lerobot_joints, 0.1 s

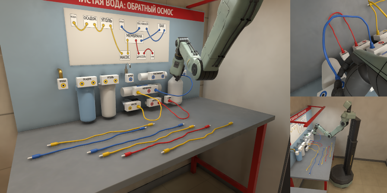R joints 41 34 85 -1 -91 -139, 586 -503 242, 32 -82 -48, 17 55 -82, 2, tips 23 40 129, 24 68 131, 8 54 76, -13 51 68. Torso joints 724. Base. Camera -41 609 396, 64 -73 -24, -76 -65 -1
{"j1.pos": 41.3, "j2.pos": 34.2, "j3.pos": 85.3, "j4.pos": -0.6, "j5.pos": -91.1, "j6.pos": -138.6, "grip.pos": 2, "thumb_x.pos": 22.8, "thumb_y.pos": 40.0, "thumb_z.pos": 128.7, "index_x.pos": 24.4, "index_y.pos": 68.4, "index_z.pos": 130.6, "middle_x.pos": 8.5, "middle_y.pos": 53.9, "middle_z.pos": 75.8, "ring_x.pos": -13.4, "ring_y.pos": 51.3, "ring_z.pos": 67.7, "t1.pos": 723.9, "forward.pos": 0.0, "left.pos": 0.0, "turn_left.pos": 0.0}

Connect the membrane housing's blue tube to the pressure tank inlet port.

{"j1.pos": 41.0, "j2.pos": 35.3, "j3.pos": 83.6, "j4.pos": -0.6, "j5.pos": -90.2, "j6.pos": -138.5, "grip.pos": 0, "thumb_x.pos": 26.0, "thumb_y.pos": 65.5, "thumb_z.pos": 113.0, "index_x.pos": 30.3, "index_y.pos": 44.9, "index_z.pos": 113.5, "middle_x.pos": 8.5, "middle_y.pos": 54.3, "middle_z.pos": 76.1, "ring_x.pos": -13.4, "ring_y.pos": 51.3, "ring_z.pos": 67.8, "t1.pos": 724.0, "forward.pos": 0.2, "left.pos": 0.0, "turn_left.pos": 0.0}
